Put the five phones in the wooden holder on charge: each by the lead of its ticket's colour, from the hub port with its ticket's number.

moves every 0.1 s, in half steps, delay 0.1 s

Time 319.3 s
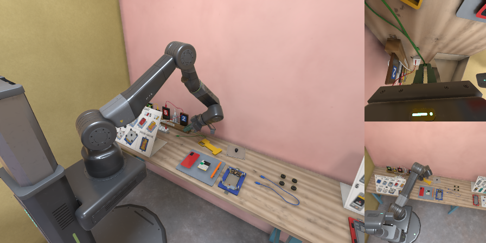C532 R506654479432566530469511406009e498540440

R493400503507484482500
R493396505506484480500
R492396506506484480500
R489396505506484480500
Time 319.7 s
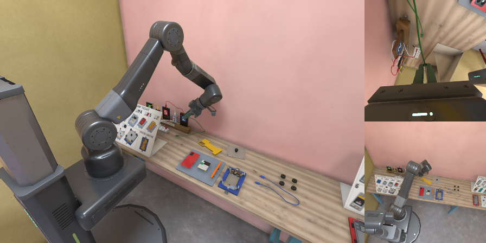C532 R505632480439575527482520404009e485522436

R485398506508482479500
R484398509508482477500
R479400511508482477500
R472404512509482476500
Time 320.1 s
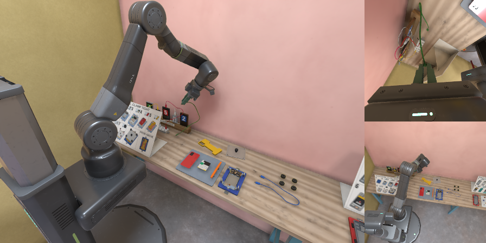C532 R502610482449583524499527404009e470508428

R467410514509482476500
R460414517508482477500
R452420521509480476500
R443428525509480476500
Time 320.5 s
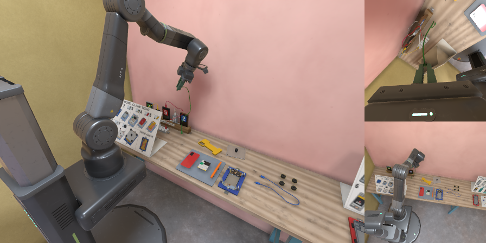C532 R494590486462590523518531407009e454497420

R438434527509480476500
R430444530509480476500
R424452531510480478500
R418460533508480479500
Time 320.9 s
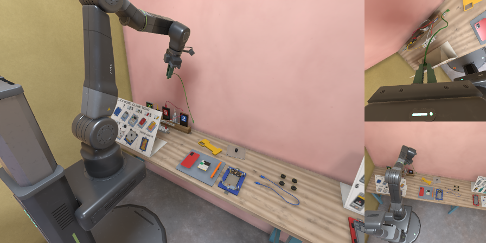C532 R478576493477594525540533414009e436490410

R415468535509480481500
R410476539509480481500
R407480538509482481500
R406486539510482483500
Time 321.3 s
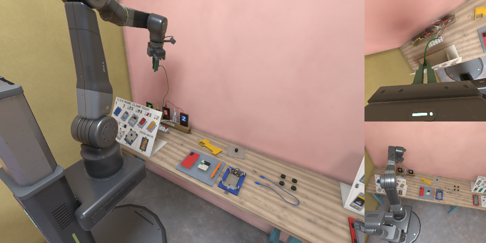C532 R461571500486595527555530423009e429489405

R406492539510480483500
R404496539510480483500
R404498539511482484500
R403502538511482484500
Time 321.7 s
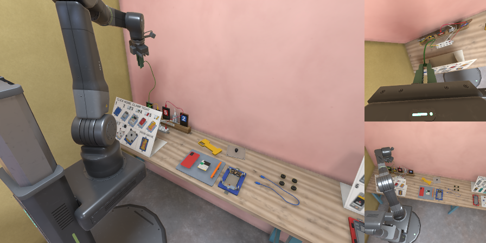C532 R440569509495594533570527434009e424488403

R405506537510480483500
R406510539510480483500
R407516538511480484500
R413524536512478482500
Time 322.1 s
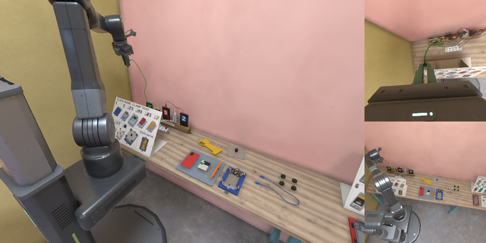C532 R418571518502592539582521447009e419489406

R418530531512478482500
R425534528510480483500
R433534527511482484500
R442534523509482485500
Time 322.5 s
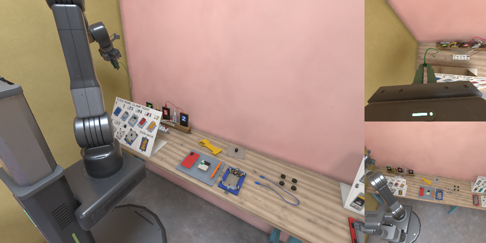C532 R400578525508588547592512462009e413491413

R449532518507484486500
R459530516508486488500
R468530512507488491500
R477528508505490491500
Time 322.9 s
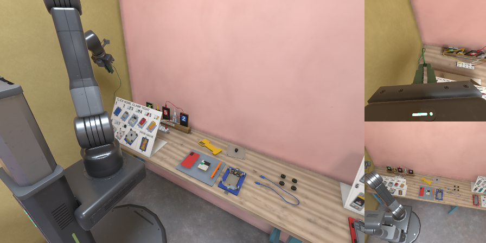C532 R389586530511584554597504474009e405494421

R483524505504492494500
R490516502503496497500
R496510502501498497500
hold
